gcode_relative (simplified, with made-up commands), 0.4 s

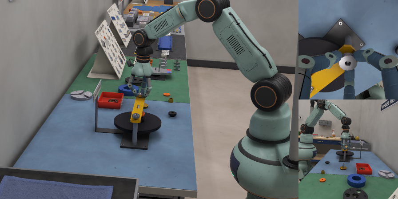R 474 -285 996, 1 0 -100, -96 -28 -1, 23, tips 0 -20 146, 17 8 145, -16 12 146. Base. Camera 350 1487 1648, 5 -93 -36, -100 -7 6

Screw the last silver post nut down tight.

G91 G1 X0.1 Y0.7 Z-0.4 A0.2 B0.0 C-8.9 S7.6
M100 (middle) 0.0 -1.2 -0.7
